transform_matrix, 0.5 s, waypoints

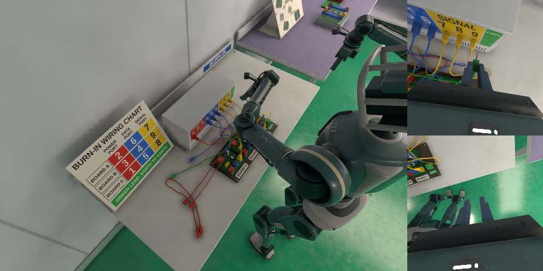R 377 -368 339, 9 2 -100, 28 -96 1, 22. L 586 -23 154, 47 19 -86, 36 -93 -1, 13. Base. Camera -2 655 1055, 46 -33 -82, -57 -82 1
right matrix: 0.957 0.278 0.086 0.377 0.278 -0.960 0.017 -0.368 0.088 0.008 -0.996 0.339; gripper: 0.022
left matrix: 0.808 0.356 0.468 0.586 0.303 -0.934 0.187 -0.023 0.504 -0.009 -0.863 0.154; gripper: 0.013
base: 0.000 0.000 0.000

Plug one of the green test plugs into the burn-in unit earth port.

right matrix: 0.957 0.278 0.086 0.377 0.278 -0.960 0.018 -0.368 0.088 0.007 -0.996 0.339
left matrix: 0.813 0.332 0.479 0.616 0.285 -0.943 0.170 -0.032 0.509 -0.002 -0.861 0.106; gripper: 0.000
